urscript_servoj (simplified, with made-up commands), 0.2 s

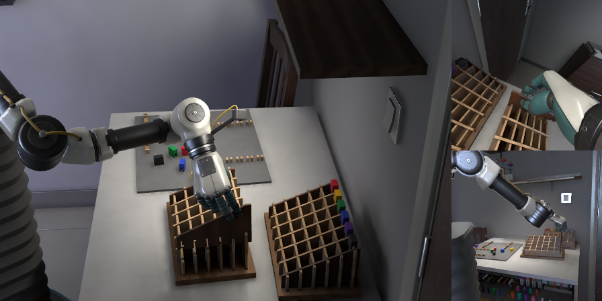R joints 9 50 75 5 -88 120, 363 -704 171, 27 -23 -94, -55 -83 4, 0, tips 15 39 124, 24 53 126, 6 54 125, -10 43 56, -22 42 51. Torso joints 442. Base. Camera -372 -1644 1067, 51 68 -53, 79 -61 -1
servoj([0.1520, 0.8733, 1.3073, 0.0915, -1.5308, 2.0907])
rq_move(255)
set_thumb([0.015, 0.039, 0.124])
set_index([0.024, 0.053, 0.126])
set_middle([0.006, 0.054, 0.125])
set_ring([-0.010, 0.043, 0.056])
set_little([-0.022, 0.042, 0.051])
set_torso([0.442])
set_base([0.000, 0.000, 0.0000])

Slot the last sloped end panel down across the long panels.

servoj([0.1582, 0.8590, 1.2878, 0.0785, -1.5170, 2.0887])
set_thumb([0.018, 0.055, 0.118])
set_index([0.022, 0.045, 0.122])
set_middle([0.005, 0.044, 0.120])
set_ring([-0.010, 0.042, 0.056])
